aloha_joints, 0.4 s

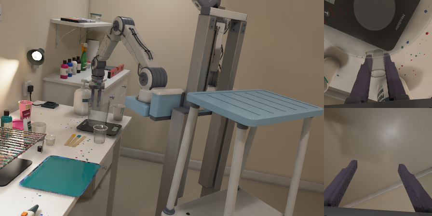R joints 50 21 113 0 46 30, 529 -482 1003, 0 0 -100, 98 18 0, 80. L joints 4 47 99 0 34 -18, 738 215 861, 0 0 -100, 26 96 0, 22. Torso joints 727. Camera -828 1061 1408, 73 -63 -28, -61 -78 15
[0.063, 0.823, 1.720, -0.008, 0.597, -0.322, 0.27, 0.873, 0.365, 1.965, 0.001, 0.809, 0.517, 1.00, 0.727]

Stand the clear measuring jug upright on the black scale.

[0.062, 0.831, 1.718, -0.010, 0.596, -0.320, 0.00, 0.873, 0.365, 1.965, 0.001, 0.809, 0.517, 1.00, 0.727]
